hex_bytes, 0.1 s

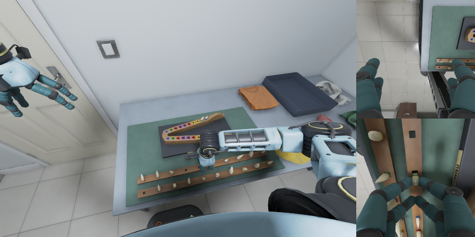R 125 640 225, 7 100 1, -16 0 99, 5, tips 19 -11 130, 19 11 130, -19 5 131, -19 -6 131. L -380 280 268, 0 100 0, 98 0 21, 112, tips 19 66 131, 19 -66 131, -19 -66 131, -19 66 131. Base. Head -12 52. Camera 710, 0 79 61, 100 0 0

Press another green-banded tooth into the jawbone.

7D682B74281C803996FFF800800800800800800800800800800800800800800800800800800000800800800800800800800800800800800800800800800800800
